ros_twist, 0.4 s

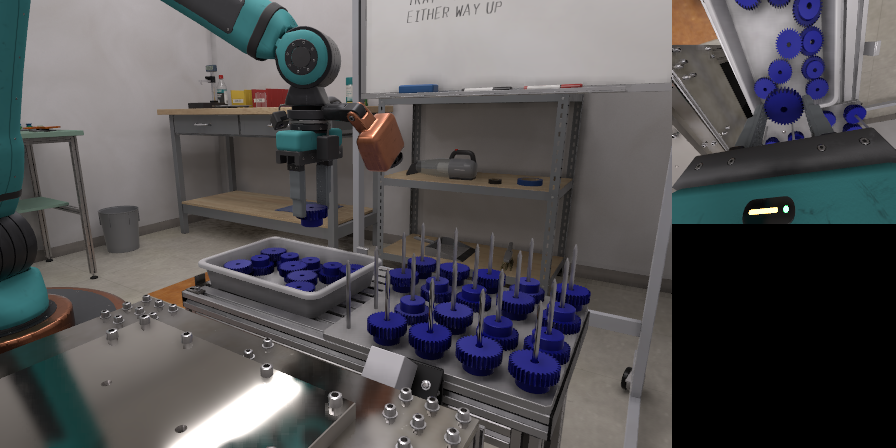R 719 62 146, -2 2 -100, 33 94 1, 50. Camera 960 -615 300, -27 93 -25, 96 28 -1

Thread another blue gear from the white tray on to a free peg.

twist: {linear: {x: 0.200, y: -0.078, z: -0.007}, angular: {x: -0.01, y: -0.02, z: 0.00}}
gripper: {position: 0.042}
